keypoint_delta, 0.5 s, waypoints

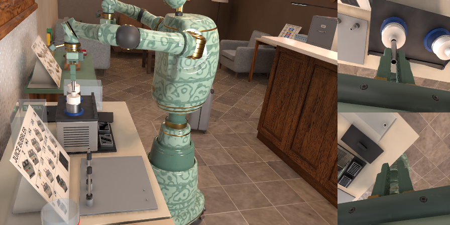R -334 331 1846, 0 100 0, 34 0 94, 14. L -384 413 1300, 1 100 0, -27 0 96, 10. Base. Camera 762, 4 38 92, 99 -10 0

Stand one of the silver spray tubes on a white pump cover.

R500500500 L499524498503501492498501512 B500500500
